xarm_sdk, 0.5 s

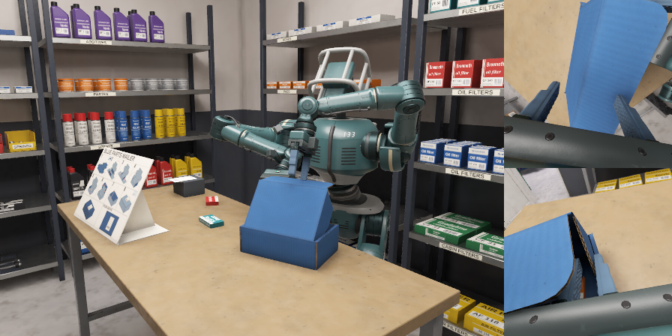R 479 -106 944, 86 -8 -50, -13 -99 -7, 20. L 487 12 1039, 38 1 -93, -93 3 -38, 80. Base. Camera 1593 477 1303, -85 -48 -20, -49 87 -1
right.set_servo_cartesian([478.7, -105.9, 944.3, -172.2, -59.9, -14.6])
right.set_gripper_position(152)
left.set_servo_cartesian([487.2, 12.3, 1038.9, -158.0, 1.1, -91.7])
left.set_gripper_position(618)
base.move(0.0, 0.0, 0.0)

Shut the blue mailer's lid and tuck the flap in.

right.set_servo_cartesian([463.9, -106.0, 954.8, -173.0, -58.1, -13.3])
right.set_gripper_position(185)
left.set_servo_cartesian([487.2, 12.3, 1036.7, -157.8, 1.0, -91.6])
left.set_gripper_position(621)
base.move(0.0, -0.1, 0.0)
